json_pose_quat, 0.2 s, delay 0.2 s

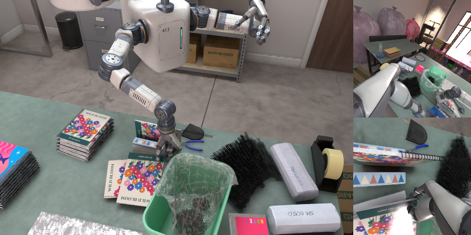R 515 -291 98, 14 -61 -78, 2 79 -61, 7, tips 14 37 123, 23 59 125, 6 59 124, -10 41 57, -22 42 51. L 433 127 483, 13 -79 -60, -98 -18 3, 96, tips 15 12 123, 21 -106 124, 4 -106 125, -13 -107 122, -28 -104 102. Camera 1192 -614 977, -64 38 -66, 50 86 0
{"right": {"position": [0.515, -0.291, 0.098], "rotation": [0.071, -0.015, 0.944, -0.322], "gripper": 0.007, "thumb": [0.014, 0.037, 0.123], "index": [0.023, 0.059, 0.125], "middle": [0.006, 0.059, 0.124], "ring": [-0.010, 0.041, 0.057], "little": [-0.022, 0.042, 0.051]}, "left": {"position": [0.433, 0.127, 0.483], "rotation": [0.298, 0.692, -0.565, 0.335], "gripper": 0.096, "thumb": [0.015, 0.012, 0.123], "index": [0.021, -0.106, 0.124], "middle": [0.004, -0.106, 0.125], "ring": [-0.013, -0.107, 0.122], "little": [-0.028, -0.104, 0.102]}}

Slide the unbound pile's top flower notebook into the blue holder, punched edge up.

{"right": {"position": [0.511, -0.321, 0.161], "rotation": [0.050, -0.022, 0.933, -0.357], "gripper": 0.000, "thumb": [0.019, 0.053, 0.117], "index": [0.022, 0.050, 0.121], "middle": [0.006, 0.050, 0.120], "ring": [-0.010, 0.044, 0.056], "little": [-0.021, 0.042, 0.051]}}
